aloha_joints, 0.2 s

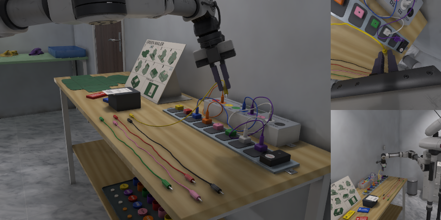R joints 40 98 -93 87 78 -84 -15, 875 -5 188, 29 -18 -94, 84 -42 34, 11. Torso joints 682. Base. Camera 536 -773 368, 20 93 -30, 98 -21 0
[0.693, 1.706, -1.624, 1.511, 1.365, -1.465, -0.268, 0.10, 0.682, 0.000, 0.000, 0.000]

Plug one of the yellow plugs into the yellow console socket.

[0.651, 1.676, -1.581, 1.471, 1.356, -1.411, -0.146, 0.00, 0.682, 0.000, 0.000, 0.000]
